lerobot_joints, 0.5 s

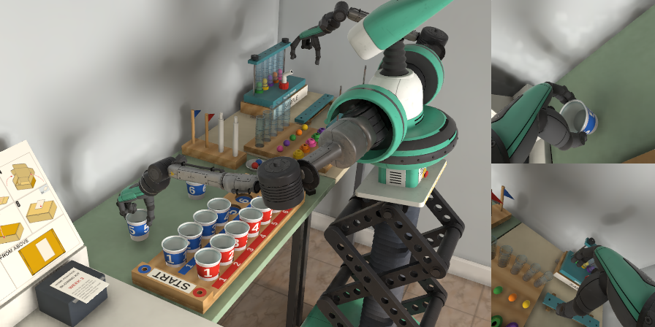R joints 52 93 -29 110 84 -66 20, 491 -422 309, 6 0 -100, 100 0 6, 82, tips 15 -1 124, 24 95 125, 6 95 126, -10 41 66, -22 39 60. L joints 62 76 -64 82 78 -42 8, 566 485 94, 2 0 -100, -100 -1 -2, 54, tips 15 -12 125, 24 -82 125, 6 -82 125, -10 -41 61, -21 -40 55. Torso joints 238. Base. Camera -322 1481 998, 42 -76 -49, -87 -50 2
{"right_j1.pos": 51.9, "right_j2.pos": 92.8, "right_j3.pos": -28.6, "right_j4.pos": 110.0, "right_j5.pos": 83.8, "right_j6.pos": -66.0, "right_j7.pos": 20.2, "right_grip.pos": 85, "right_thumb_x.pos": 15.0, "right_thumb_y.pos": -1.4, "right_thumb_z.pos": 124.2, "right_index_x.pos": 23.8, "right_index_y.pos": 95.5, "right_index_z.pos": 125.2, "right_middle_x.pos": 6.2, "right_middle_y.pos": 95.0, "right_middle_z.pos": 125.7, "right_ring_x.pos": -9.7, "right_ring_y.pos": 40.6, "right_ring_z.pos": 65.9, "right_little_x.pos": -21.6, "right_little_y.pos": 39.4, "right_little_z.pos": 59.5, "left_j1.pos": 61.8, "left_j2.pos": 75.9, "left_j3.pos": -64.4, "left_j4.pos": 82.3, "left_j5.pos": 77.9, "left_j6.pos": -42.1, "left_j7.pos": 8.0, "left_grip.pos": 57, "left_thumb_x.pos": 15.3, "left_thumb_y.pos": -12.5, "left_thumb_z.pos": 124.5, "left_index_x.pos": 24.0, "left_index_y.pos": -81.6, "left_index_z.pos": 125.3, "left_middle_x.pos": 6.1, "left_middle_y.pos": -82.2, "left_middle_z.pos": 125.4, "left_ring_x.pos": -9.6, "left_ring_y.pos": -40.6, "left_ring_z.pos": 60.9, "left_little_x.pos": -20.8, "left_little_y.pos": -40.1, "left_little_z.pos": 55.1, "t1.pos": 238.2, "forward.pos": 0.0, "left.pos": 0.0, "turn_left.pos": 0.0}

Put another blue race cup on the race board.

{"right_j1.pos": 51.8, "right_j2.pos": 92.9, "right_j3.pos": -28.7, "right_j4.pos": 110.0, "right_j5.pos": 83.9, "right_j6.pos": -65.9, "right_j7.pos": 20.2, "right_grip.pos": 86, "right_thumb_x.pos": 14.9, "right_thumb_y.pos": -1.4, "right_thumb_z.pos": 124.1, "right_index_x.pos": 23.8, "right_index_y.pos": 95.3, "right_index_z.pos": 125.8, "right_middle_x.pos": 6.2, "right_middle_y.pos": 95.2, "right_middle_z.pos": 125.7, "right_ring_x.pos": -9.7, "right_ring_y.pos": 40.6, "right_ring_z.pos": 65.5, "right_little_x.pos": -21.5, "right_little_y.pos": 39.4, "right_little_z.pos": 59.6, "left_j1.pos": 65.4, "left_j2.pos": 83.3, "left_j3.pos": -60.3, "left_j4.pos": 101.3, "left_j5.pos": 72.7, "left_j6.pos": -52.7, "left_j7.pos": 22.0, "left_grip.pos": 38, "left_thumb_x.pos": 15.5, "left_thumb_y.pos": -22.9, "left_thumb_z.pos": 123.2, "left_index_x.pos": 23.0, "left_index_y.pos": -76.5, "left_index_z.pos": 125.4, "left_middle_x.pos": 6.2, "left_middle_y.pos": -74.9, "left_middle_z.pos": 124.4, "left_ring_x.pos": -9.5, "left_ring_y.pos": -41.5, "left_ring_z.pos": 57.3, "left_little_x.pos": -21.1, "left_little_y.pos": -40.9, "left_little_z.pos": 52.0, "t1.pos": 238.2, "forward.pos": 0.0, "left.pos": 0.0, "turn_left.pos": 0.0}
